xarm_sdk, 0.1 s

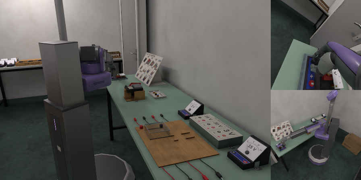R 660 567 43, 0 -2 -100, 78 63 -1, 22, tips 14 28 122, 24 65 122, 6 66 123, -8 29 65, -18 31 56. Base. Camera -778 -1274 606, 67 68 -31, 71 -71 -4
arm.set_servo_cartesian([660.3, 567.2, 42.6, -179.3, 0.6, 128.9])
arm.set_gripper_position(204)
arm.move_thumb(14.4, 28.4, 121.6)
arm.move_index(24.0, 65.0, 122.4)
arm.move_middle(6.1, 66.5, 123.0)
arm.move_ring(-8.3, 28.8, 65.3)
arm.move_little(-17.6, 31.3, 56.4)
base.move(0.0, 0.0, 0.0)

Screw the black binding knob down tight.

arm.set_servo_cartesian([662.2, 567.6, 43.3, -179.5, 0.1, 154.4])
arm.set_gripper_position(212)
arm.move_thumb(14.3, 28.3, 121.6)
arm.move_index(24.0, 65.7, 122.4)
arm.move_ring(-8.3, 30.8, 74.3)
arm.move_little(-17.6, 31.3, 63.4)
